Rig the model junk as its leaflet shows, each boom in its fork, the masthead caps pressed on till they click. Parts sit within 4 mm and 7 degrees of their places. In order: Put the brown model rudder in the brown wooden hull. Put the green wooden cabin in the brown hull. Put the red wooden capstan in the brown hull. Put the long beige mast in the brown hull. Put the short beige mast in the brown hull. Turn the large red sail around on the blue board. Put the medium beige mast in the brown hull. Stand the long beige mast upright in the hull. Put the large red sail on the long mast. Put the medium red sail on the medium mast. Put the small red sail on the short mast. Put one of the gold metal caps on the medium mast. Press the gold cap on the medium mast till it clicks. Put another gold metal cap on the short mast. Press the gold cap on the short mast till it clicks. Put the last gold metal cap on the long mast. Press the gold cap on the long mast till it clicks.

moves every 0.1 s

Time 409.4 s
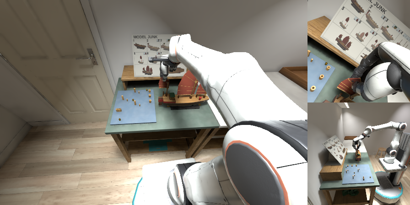C545 R514598405497599510494490599000t521556676i533573678m508573677r486560580l471555575e533527263 E492547

R500494499
hold
hold
hold
R501501500
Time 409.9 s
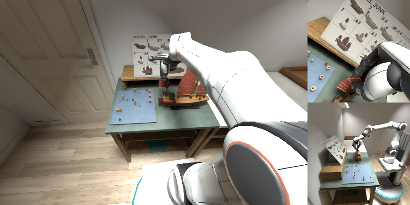C546 R514597404497599510494490599000t521556676i533573678m508573677r486560580l471555575e533527263 E492547

R501502500500500501500
R501504500
R501504500
hold
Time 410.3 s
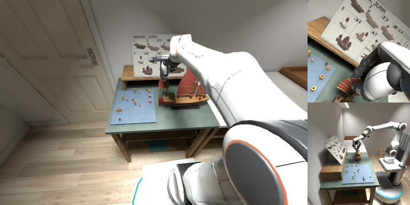C546 R514599405496599510494490599000t521556676i533573678m508573677r486560580l471555575e533527263 E492547

hold
R500500499
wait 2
R501508500
R501517500
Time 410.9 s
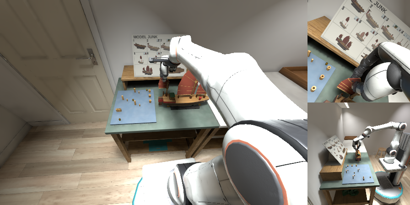C545 R514600405496599510494490599000t521556676i533573678m508573677r486560580l471555575e533527263 E492547

R501520499
R500517499
R500514499
R501510500
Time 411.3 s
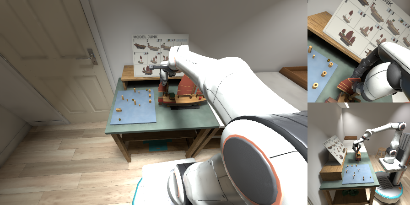C546 R514608404496599510494490599000t521556676i533573678m508573677r486560580l471555575e533527264 E492547

R501505500
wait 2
Rt502515495i498493497m500493496l500499501
Rt501500500i500499500m500499500r500500499l500500501
Rt500499500i500501500m500501500r500500499l500501500
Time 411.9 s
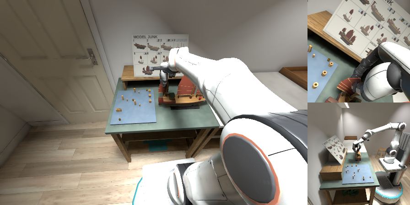C545 R515609405496599510494490599000t521554676i533574678m508574677r486560580l470555576e533527265 E492547

Rt500499500i500501500m500502500r500499500l501501500
Rt500499500i500502500m500502500r500500501l501500500
Rt500498500i500503500m500503500r500501500
Rt500491500i500514501m500510500r500500504l501500502
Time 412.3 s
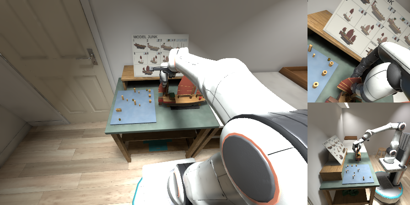C546 R515610405496599510494490599004t521552676i533577678m508577677r486560580l470555576e533527265 E492547

Rt500489500i501515501m500513500r500499505l501499503
Rt500493500i501510499l500501505
Rt500498500i501503499r500496506l500501504
Rr500497506l500501504
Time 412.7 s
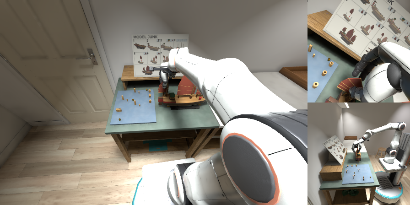C546 R515610405496599510494490599024t521543676i534589678m508589677r487557588l469556581e533527265 E492547

hold
Rr500500503l501500503
Rr499500503
hold
Rr500501502
Rr500501501
R500496499
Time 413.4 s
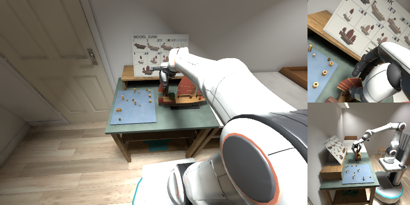C546 R515610405496599510494490599024t521543676i534589678m508589677r486557594l470556585e533527265 E492547

R500489499
R501481499
R501476499
R501477499
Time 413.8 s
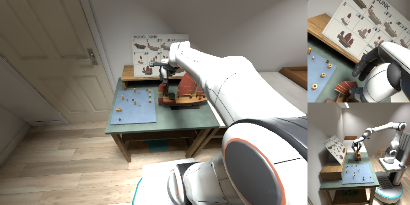C546 R515603404496599510494490599024t521544676i534589678m508589677r486557594l470556585e533527263 E492547

R500481499
R500488500
hold
hold
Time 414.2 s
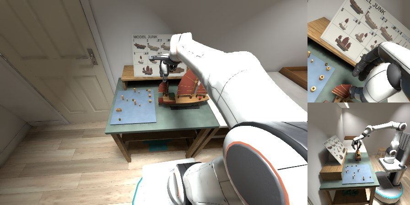C545 R514597404496599510494490599024t521544676i534589678m508589677r486557594l470556585e533527263 E492547

hold
hold
Rt500498501i500503501
Rt500486503i499517504m499491494
Rt500466504i498538504m499474467
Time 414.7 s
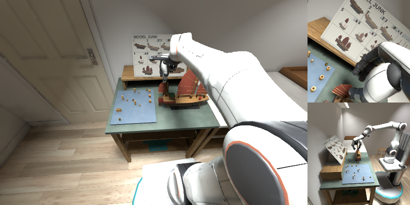C546 R514597404496599510494490599035t521535678i533601681m508583673r486557594l470556585e533527263 E492547

Rt501456501i494547499m500476446
Rt501458496i491538494m501488444
Rt501473495i492521494m501497467
Ri494509497m501498487
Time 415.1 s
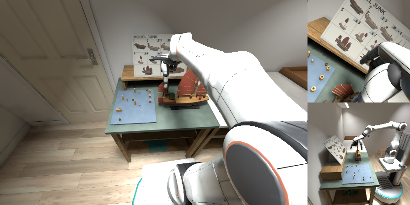C546 R514597404496599510494490599096t522487676i524647677m508562611r486557594l470556585e533527263 E492547

Rt500495499m501499493
hold
Rm500501497
R499501500t499505502i499497501
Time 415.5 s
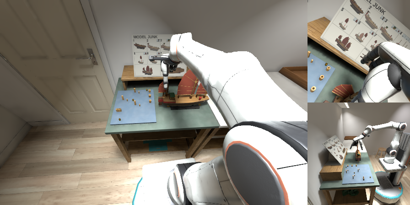C546 R514597405496599510494490599099t522484675i522648676m509562606r486557594l470556585e533527263 E492547

R494505500500501500500t499511502i499492502
R487511500500503500500t500514501i500489502
R482515501499504500500t500511500i500490501
R480517501499503500500t500509500i500489500
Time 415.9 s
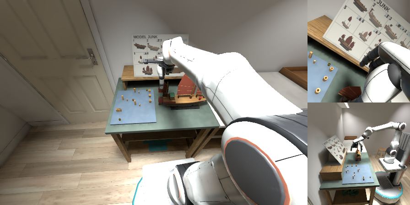C545 R508603405497600509498491600077t521500677i521635678m509562606r486557594l470556585e533527265 E492547

R480518501499503500500t500510500i500490500
R480518501500504500500t500511500i500490500
R479518502500504500500t500510500i500490500
R479517501499504500500t500509500i500490500
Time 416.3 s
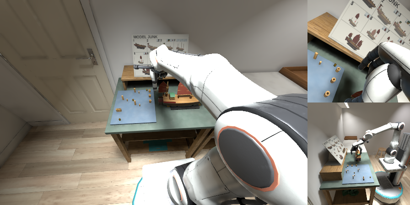C545 R499611406498600508504492600058t521513677i521622678m509562606r486557594l470556585e533526269 E492547

R479518501499503500500t500509499i500490499
R480517501500503500500t500508496i500490493
R480518501500504500500t500508491i500488485
R480518501499504500500t501509483i502488480
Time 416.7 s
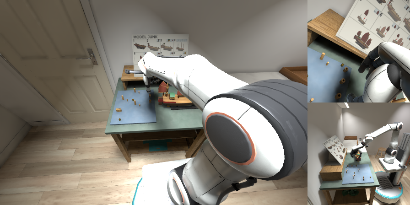C546 R490619406499600507510493599037t522525670i522605667m509562606r486557594l470556585e531526276 E492547

R480518501499503500500t501507486i502490486
R480518502499503500500i502490493
R480517502500504500500t501506494i501491499
R480517501500504500500t502511495i501495500
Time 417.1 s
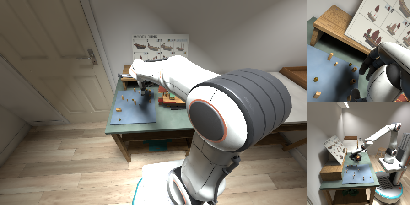C546 R481627407500600506516494599023t523533657i524593657m509562606r486557594l470556585e526527283 E492547

R480518500499504500500i500496500
R479518501499503500500t501507499i500498500
R480517501499503500500t499497499i500496499
R480517501500504500500t500501498i502492497m500500497r500501497l500500497
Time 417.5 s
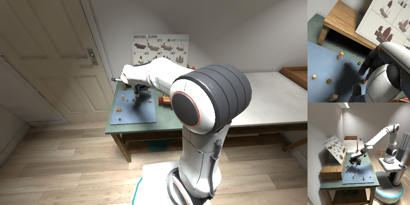C546 R472635408501600504521496598015t524539654i525590656m509562605r486557594l470556585e521529291 E492547

R480517501500504500500t500502500i500499500m499500500r500501500l500499500
R480518501499503500500t501504500i500498500m500500499r500500499l500500499
R480517501499503500500t500502501i499504501m500500502r500500502l500500502
R481517501500503501500
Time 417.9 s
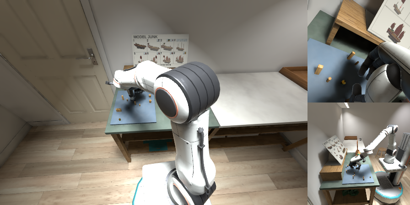C546 R462643408502600503527497596011t524542654i525589656m509562605r486557593l469555584e513532298 E492547

R488516501500502501500r500500501
R494514500500501500500
hold
R500501499
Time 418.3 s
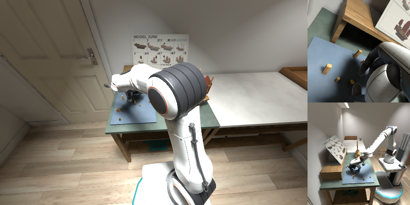C546 R460648408502600503528497596012t524543654i525590656m509562606r486557594l469555585e510535301 E492547

R501499499500500501500
hold
hold
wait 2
R502498499
